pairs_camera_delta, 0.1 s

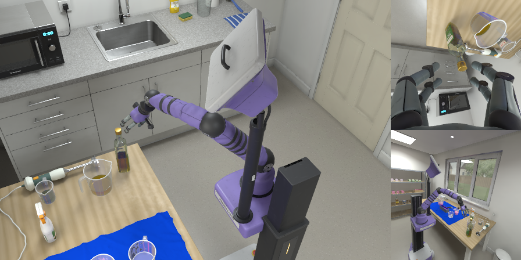R -304 -24 1925, -49 45 75, -66 38 -65, 60, tips 18 -38 146, 18 38 146, -18 38 147, -18 -38 146. Camera 2458, 2 -73 -69

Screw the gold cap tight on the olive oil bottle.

done
